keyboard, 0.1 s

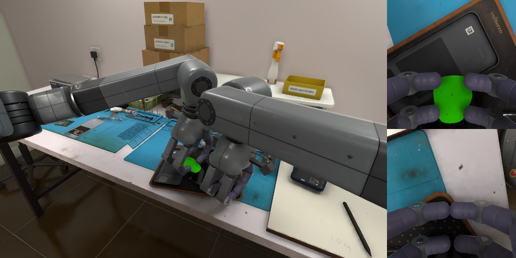R 88 414 389, -5 100 4, -67 0 -74, 0, tips 22 -10 155, 22 7 155, -22 12 154, -22 -11 155. L -13 407 496, -9 99 8, 66 0 75, 24, tips 22 22 155, 22 -21 155, -22 -23 156, -22 24 156. Camera 422, 0 50 87, 100 -1 0

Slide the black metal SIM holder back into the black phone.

R> r1 i3 j3 z17 thumb 0 -3 1 index 0 4 0 middle 0 2 0 ring 0 -2 0 L> d1 x15
